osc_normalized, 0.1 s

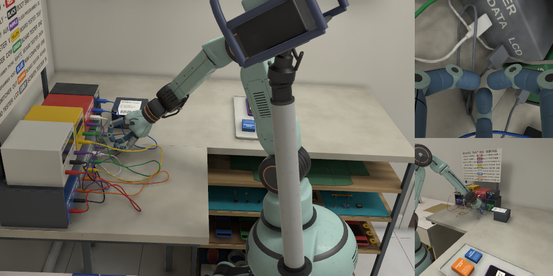R 522 -21 892, 68 27 -68, 60 -74 30, 9, tips 0 -13 133, 11 6 133, -11 7 132. Base. Camera -117 1117 1683, 24 -83 -51, -95 -31 6

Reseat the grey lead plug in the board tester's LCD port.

[0.025, 0.012, 0.001, -0.006, 0.008, 0.007, 0.85, 0.000, 0.000, 0.000, 0.000, 0.000, 0.000, 0.000, 0.000, 0.000, 0.000, 0.000, 0.000]
